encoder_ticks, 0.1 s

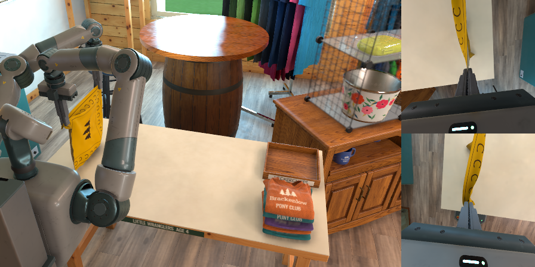R joints 145 5 -104 99 -39 77 82, 414 91 287, 5 2 -100, -1 -100 -2, 2. L joints 122 8 -102 49 -63 106 -139, 702 87 307, 0 2 -100, 0 100 2, 2. Torso joints 527. Base. Camera -654 -675 1045, 82 17 -55, 22 -97 2
3694,2102,867,3174,1600,2923,2985,2,3434,2144,893,2608,1333,3257,465,2,527,0,0,2048

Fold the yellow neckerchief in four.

3681,2135,854,3232,1582,2887,2996,3,3419,2133,893,2634,1328,3233,490,0,527,0,0,2048
